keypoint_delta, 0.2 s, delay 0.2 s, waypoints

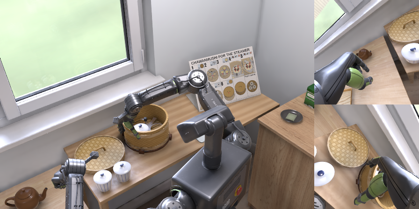R -183 1081 1224, 23 97 -6, -71 21 67, 96, tips 16 -12 123, 24 105 124, 6 106 126, -10 40 66, -21 39 60. L -397 1071 902, 0 100 0, 76 0 -65, 7, tips 15 -31 124, 15 -62 126, 7 -44 74, -10 -40 66, -21 -39 59. Base. Camera 1263, -3 60 80, 100 5 0

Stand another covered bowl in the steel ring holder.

R470535412492499486508500501t500500500i500500500m500500500r500500500l499501499 L501500501502500496496500502t500500500i499500499m500500500r500500499l500500500 B500501500
